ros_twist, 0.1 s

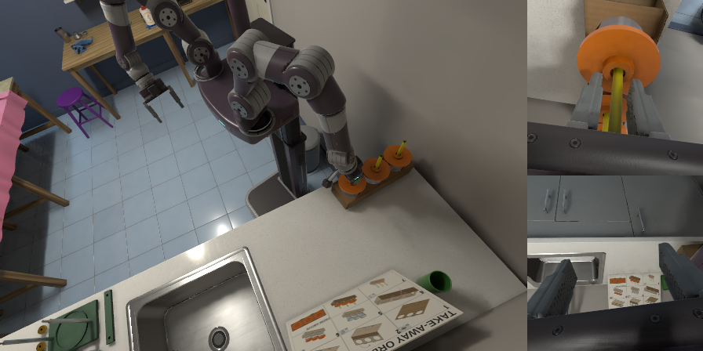R 287 -117 347, -5 53 -85, -100 -8 1, 94. L -132 483 159, -34 5 -94, -17 -99 0, 30. Base. Camera 272 753 998, -15 -50 -85, -81 55 -18

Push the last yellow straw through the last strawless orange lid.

right_twist: {linear: {x: 0.000, y: 0.004, z: 0.000}, angular: {x: 0.00, y: 0.00, z: 0.00}}
right_gripper: {position: 0.094}
left_twist: {linear: {x: 0.000, y: 0.000, z: 0.000}, angular: {x: 0.00, y: 0.00, z: 0.00}}
left_gripper: {position: 0.030}
cmd_vel: {linear: {x: 0.000, y: 0.000}, angular: {z: 0.00}}
